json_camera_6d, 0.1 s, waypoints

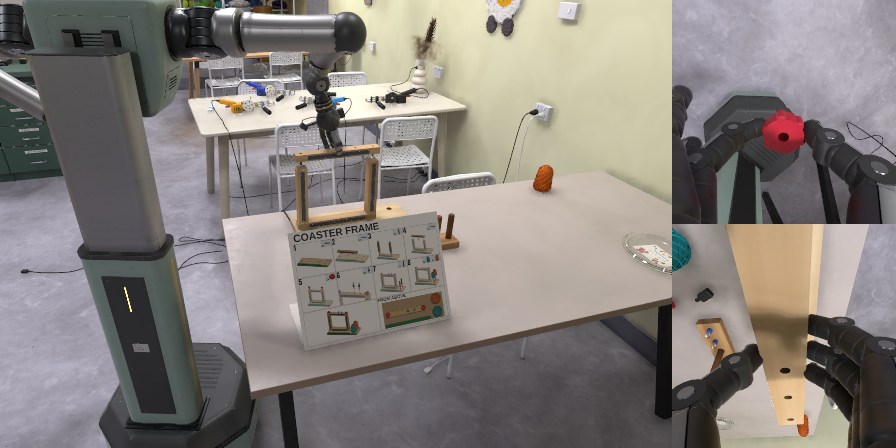R 2 -255 1564, 25 80 55, -31 -47 83, 30, tips 0 -25 144, 23 23 146, 0 23 147, -23 23 146. L -853 -117 1636, 1 75 66, 72 -47 52, 25, tips 0 23 144, 23 -78 145, 0 -20 146, -23 -78 145. Base. Camera 1594, 1 -87 -49
{"right": {"position": [0.002, -0.255, 1.564], "rotation": [-0.916, 0.380, -0.128, -0.310, -0.469, 0.827], "gripper": 0.030, "thumb": [0.000, -0.025, 0.144], "index": [0.023, 0.023, 0.146], "middle": [0.000, 0.023, 0.147], "ring": [-0.023, 0.023, 0.146]}, "left": {"position": [-0.853, -0.117, 1.636], "rotation": [-0.699, -0.468, 0.541, 0.715, -0.472, 0.516], "gripper": 0.025, "thumb": [0.000, 0.023, 0.144], "index": [0.023, -0.078, 0.145], "middle": [0.000, -0.020, 0.146], "ring": [-0.023, -0.078, 0.145]}, "base": [0.000, 0.000, 0.000]}

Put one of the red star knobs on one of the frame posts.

{"right": {"position": [0.002, -0.234, 1.576], "rotation": [-0.917, 0.380, -0.124, -0.310, -0.478, 0.822], "gripper": 0.015, "thumb": [0.000, -0.005, 0.137], "index": [0.023, 0.013, 0.143], "middle": [0.000, 0.011, 0.142], "ring": [-0.023, 0.012, 0.143]}, "left": {"position": [-0.854, -0.117, 1.636], "rotation": [-0.698, -0.465, 0.544, 0.716, -0.467, 0.520], "gripper": 0.011, "thumb": [0.000, 0.015, 0.142], "index": [0.023, -0.078, 0.145], "middle": [0.000, -0.008, 0.142], "ring": [-0.023, -0.078, 0.145]}, "base": [0.001, 0.000, 0.000]}
